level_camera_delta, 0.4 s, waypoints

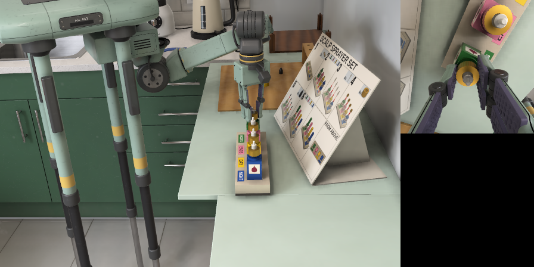R 107 571 1273, 0 100 0, -93 0 -36, 25. Base. Camera 1585, -3 44 90, 100 7 0

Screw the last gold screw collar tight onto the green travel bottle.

R500500500500500500511 B500500500
